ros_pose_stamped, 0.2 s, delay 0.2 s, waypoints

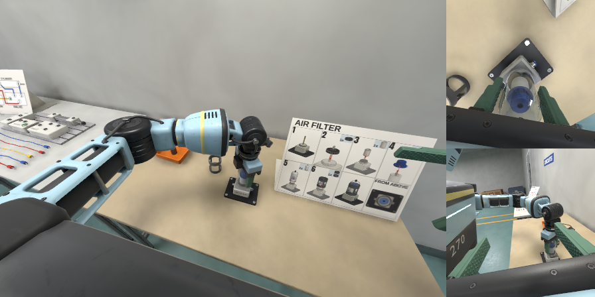R 342 -231 1226, 6 100 -7, 99 -5 9, 110. L 492 34 953, 0 0 -100, -83 -55 0, 59. Base. Head 15 42. Camera 140 22 1410, 71 20 -67, 26 -96 0
right_pose: {position: {x: 0.3416, y: -0.2308, z: 1.2261}, orientation: {x: -0.507, y: -0.526, z: -0.519, w: 0.444}}
right_gripper: {position: 0.1100}
left_pose: {position: {x: 0.4925, y: 0.0345, z: 0.9527}, orientation: {x: 0.881, y: -0.474, z: -0.002, w: 0.001}}
left_gripper: {position: 0.0592}
base: {forward: 0.0000, left: 0.0000, turn_left: 0.000}
head: {pan: 0.267, tilt: 0.736}

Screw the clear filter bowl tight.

right_pose: {position: {x: 0.3417, y: -0.2308, z: 1.2261}, orientation: {x: -0.507, y: -0.526, z: -0.519, w: 0.444}}
left_pose: {position: {x: 0.4921, y: 0.0354, z: 0.9520}, orientation: {x: 0.999, y: -0.046, z: -0.002, w: 0.001}}
base: {forward: -0.0001, left: -0.0001, turn_left: 0.001}
head: {pan: 0.265, tilt: 0.736}
